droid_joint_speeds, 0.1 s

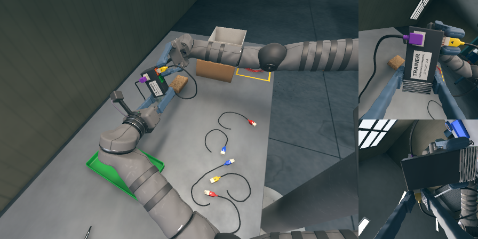R joints 68 -1 -23 27 -92 111 -3, 665 69 300, -22 95 24, -53 9 -85, 13. L joints 50 29 -30 71 -89 84 -63, 666 96 208, 15 -97 -18, -86 -22 46, 56. Camera 387 438 613, 34 -53 -78, -86 -50 -3

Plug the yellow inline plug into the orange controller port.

[-0.11, 0.03, 0.03, 0.21, 0.01, -0.07, 0.12, 1.00, 0.03, 0.05, -0.07, 0.06, -0.05, 0.03, -0.34, 0.63]
